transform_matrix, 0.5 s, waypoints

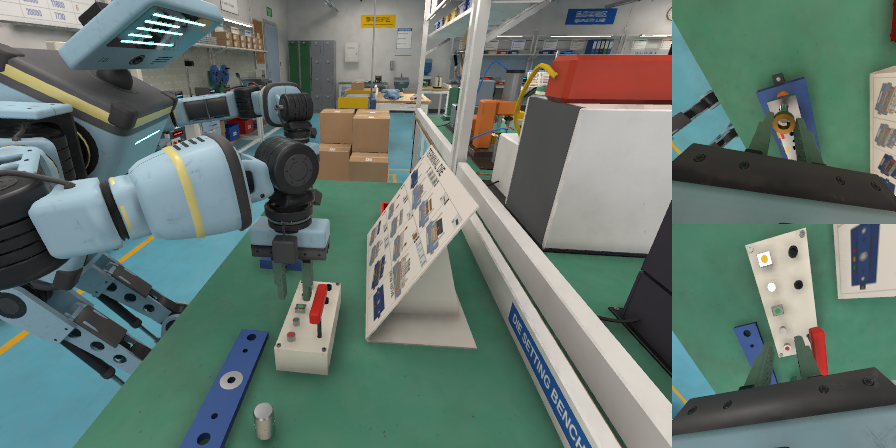R 506 -447 116, 1 0 -100, 97 -26 1, 30. L 535 11 141, 0 -1 -100, 71 -70 1, 29. Base. Camera 506 -919 449, 13 90 -42, 99 -14 0
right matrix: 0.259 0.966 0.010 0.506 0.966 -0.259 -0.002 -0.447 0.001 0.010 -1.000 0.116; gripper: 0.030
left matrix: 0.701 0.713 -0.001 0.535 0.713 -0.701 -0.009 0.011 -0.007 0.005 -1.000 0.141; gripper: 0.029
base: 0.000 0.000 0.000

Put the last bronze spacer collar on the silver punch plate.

left matrix: 0.701 0.713 0.000 0.535 0.713 -0.701 -0.010 0.011 -0.007 0.007 -1.000 0.110; gripper: 0.018
